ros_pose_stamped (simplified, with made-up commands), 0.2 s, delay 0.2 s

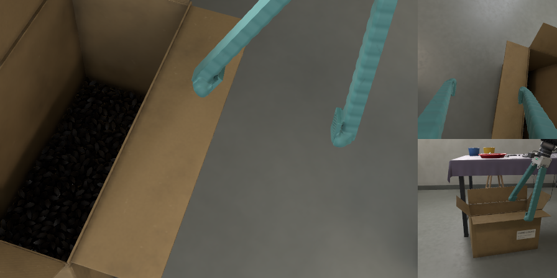R 724 375 488, 12 31 -94, 94 27 20, 190. Camera 648 826 1094, 18 -50 -85, -88 -47 9
pose: {position: {x: 0.7238, y: 0.3745, z: 0.4877}, orientation: {x: -0.584, y: -0.794, z: -0.161, w: 0.044}}
gripper: {position: 0.1900}

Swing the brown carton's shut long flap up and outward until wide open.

pose: {position: {x: 0.7109, y: 0.3715, z: 0.5240}, orientation: {x: -0.584, y: -0.795, z: -0.159, w: 0.047}}
